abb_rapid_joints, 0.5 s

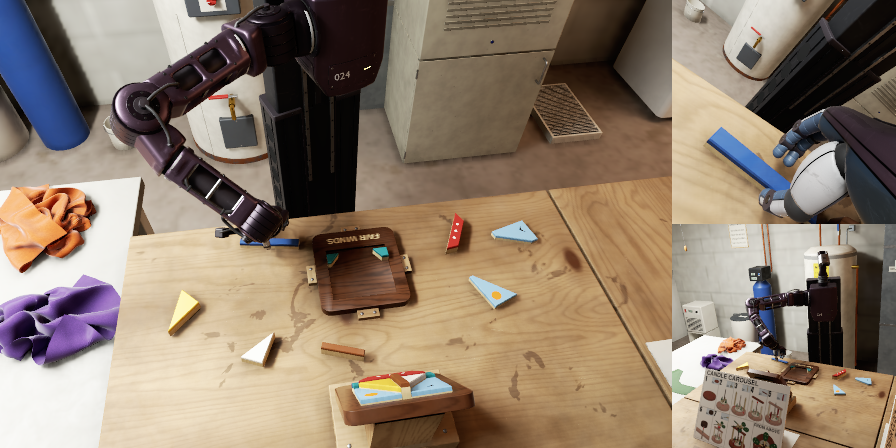R joints 98 71 -135 111 115 -72 -126, 272 -294 30, 0 0 -100, -87 50 0, 30, tips 12 18 104, 20 61 105, 5 61 105, -9 34 56, -18 33 50. Torso joints 719. Base. Camera 908 -470 874, -55 30 -78, 47 88 0
MoveAbsJ [98.0,71.5,-135.1,110.6,114.8,-71.7,-125.6], vmax, fine, tool0;
g_MoveTo 30.2;
Set_thumb [12.3,17.9,104.0];
Set_index [19.9,60.6,105.0];
Set_middle [5.1,60.7,104.8];
Set_ring [-8.5,33.9,55.6];
Set_little [-17.9,33.0,50.3];
Set_torso [719.3];
Set_base [0.0,0.0,0.0];

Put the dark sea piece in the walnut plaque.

MoveAbsJ [95.7,70.3,-135.0,109.3,114.6,-69.6,-126.5], vmax, fine, tool0;
g_MoveTo 25.5;
Set_thumb [12.3,21.9,104.0];
Set_index [19.9,56.6,105.0];
Set_middle [5.1,56.7,104.8];
Set_ring [-8.6,34.0,55.2];
Set_little [-17.7,33.0,50.5];
Set_base [-0.1,0.0,0.0];
